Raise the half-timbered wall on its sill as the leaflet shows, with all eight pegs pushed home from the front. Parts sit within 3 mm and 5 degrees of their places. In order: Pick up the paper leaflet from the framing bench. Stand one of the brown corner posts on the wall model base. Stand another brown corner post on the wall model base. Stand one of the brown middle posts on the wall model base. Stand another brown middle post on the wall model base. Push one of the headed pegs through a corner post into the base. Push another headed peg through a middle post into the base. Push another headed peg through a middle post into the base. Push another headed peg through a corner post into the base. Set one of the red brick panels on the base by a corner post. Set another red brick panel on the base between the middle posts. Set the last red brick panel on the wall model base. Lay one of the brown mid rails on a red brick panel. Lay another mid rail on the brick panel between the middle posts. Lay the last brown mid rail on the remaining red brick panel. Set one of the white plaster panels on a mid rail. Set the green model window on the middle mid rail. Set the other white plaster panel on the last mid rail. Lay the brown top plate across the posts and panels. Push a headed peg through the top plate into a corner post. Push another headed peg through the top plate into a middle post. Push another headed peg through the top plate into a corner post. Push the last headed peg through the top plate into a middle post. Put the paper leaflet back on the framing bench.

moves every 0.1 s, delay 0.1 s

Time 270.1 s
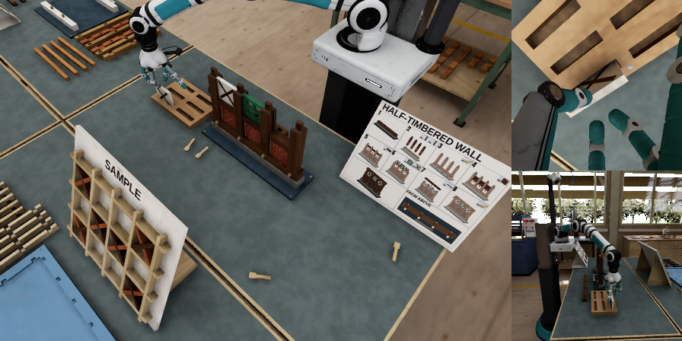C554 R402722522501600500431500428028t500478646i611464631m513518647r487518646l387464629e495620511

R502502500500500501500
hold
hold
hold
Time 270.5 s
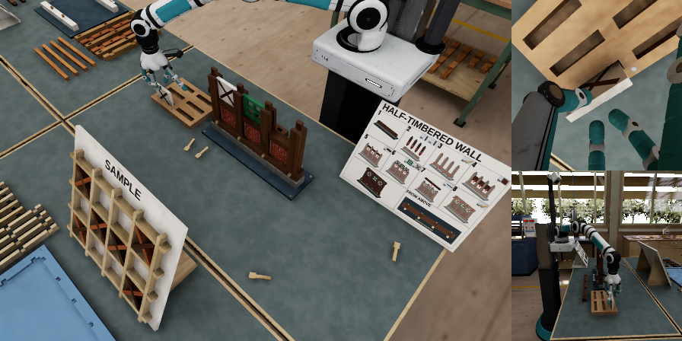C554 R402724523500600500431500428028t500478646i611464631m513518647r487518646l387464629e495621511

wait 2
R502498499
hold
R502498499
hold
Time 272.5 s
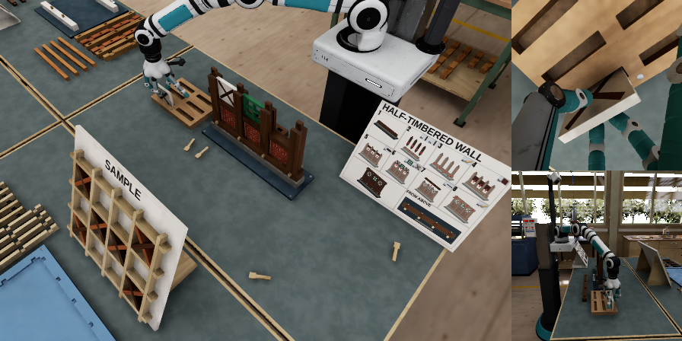C554 R402732523499600501431500428025t500480646i611464631m512517647r488517647l387464629e494626511

Rt500504500m497495500r503496500
Rt500504500m497495499r503496500
Rt500504500m497495499r503496500
Rt500504500m497495500r503496500
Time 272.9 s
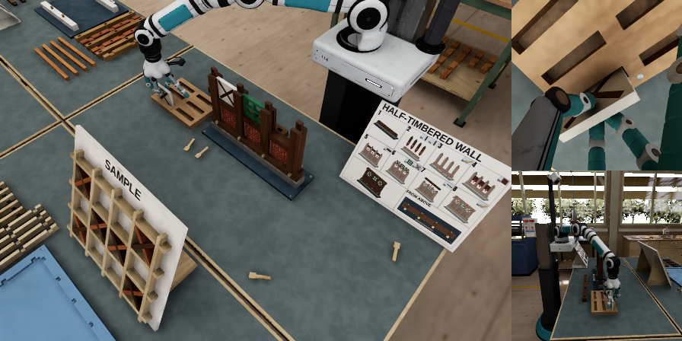C554 R402732523499600501431500428014t500485646i611464631m508512647r491512647l387464629e494626511

Rt500499500m499500500r503495500
Rt500502499m499498499r501498499
Rt500507496i499500500m497495496r503496496l503501503
Rt500512493i496501503m494492494r504494494l506502505
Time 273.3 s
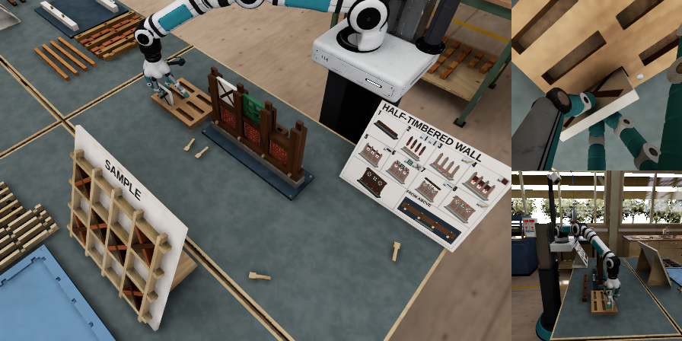C554 R402732523499600501431500428011t500485647i611464631m508510647r493510647l387464629e494626511

Rt500512493i494502505r505493494
R501489500t500511494i495502504l506502505
R501473500i497501503l506502505
R501457500i498500501m496492495r505493496l506502505
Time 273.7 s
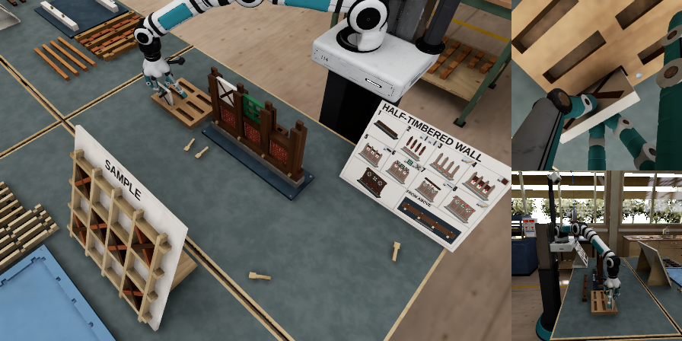C554 R402730523499600501431500428009t500487646i601467639m506510646r493510646l394466635e494625511

R502445500i499500500l506502504
R508445492500500498500i498501501l507502504
R520454477501501496500i495502503l507502504
R529465464501502495500i494502503r504492495l507502504
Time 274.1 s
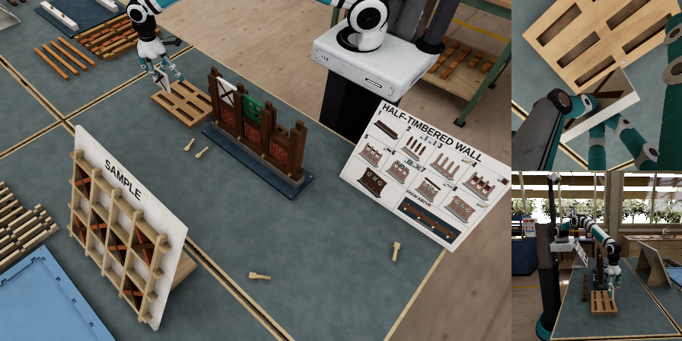C554 R404708520501600501431501428009t500487646i599468640m507510646r493510646l402468640e497610510

R533470459502502494500i495502503l507502504
R536474459502502494500i495501502l506502503
R538476458502502495500i495501502
R540477458502502496500
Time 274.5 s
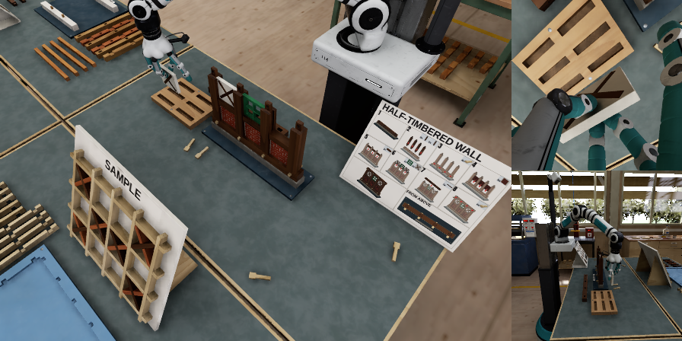C554 R418696502508600503429508430009t500487646i592470644m507510646r493510646l409471644e505592501

R541477459502501496500
R541478460502501496500
R542478461
R543478462501500498500
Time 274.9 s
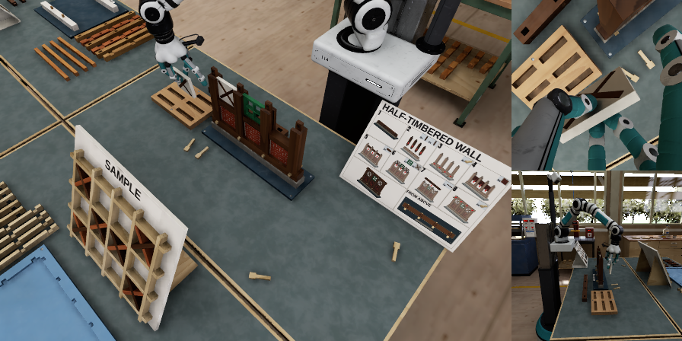C554 R436686484513599506428514432009t500487646i590470645m507510646r493510646l410471645e516578493

R544477463502500498500
R544477464502500499500
R544476465501500500500
R545475466500500501500
